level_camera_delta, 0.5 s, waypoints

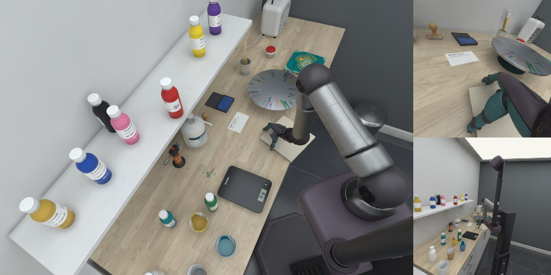R 216 1105 648, -32 95 -1, -14 -3 99, 96, tips 15 -12 123, 24 105 124, 7 106 125, -10 40 66, -22 39 60. Camera 2036, -8 85 52, 100 10 0

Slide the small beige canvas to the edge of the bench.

R501468500499503501486t500515502i500484501m500500500r500500500l500500500
